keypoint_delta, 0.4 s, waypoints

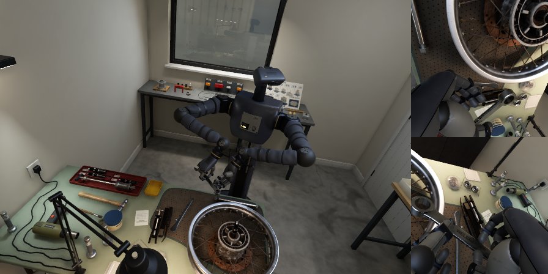R 98 885 943, 0 100 1, -78 0 -62, 6, tips 18 32 106, 18 61 109, 6 45 63, -10 43 55, -22 42 51. L 158 873 903, -83 20 -51, -19 -98 -7, 32, tips 15 -23 124, 21 -71 126, 4 -70 125, -13 -70 122, -27 -72 109. Base. Camera 1157, 6 54 84, 99 -11 0

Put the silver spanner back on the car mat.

R498502502496499496505499504t500508496i502488492m500500500r500499500l501500500 L544484488500504499499496499t500500500i500500500m500499500r500500500l500500500 B500500500
